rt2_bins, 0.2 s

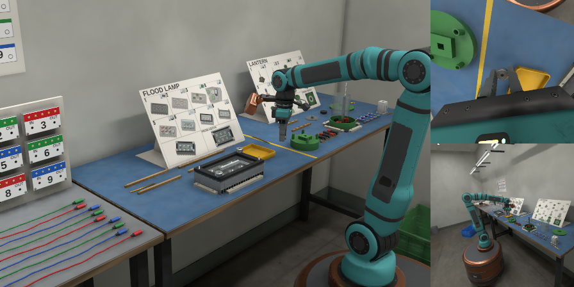R 491 -77 68, 0 0 -100, -43 90 0, 24. Base. Camera -512 1446 730, 62 -70 -36, -75 -66 1

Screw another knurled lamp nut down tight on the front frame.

0 123 149 143 128 128 197 255 128 128 128
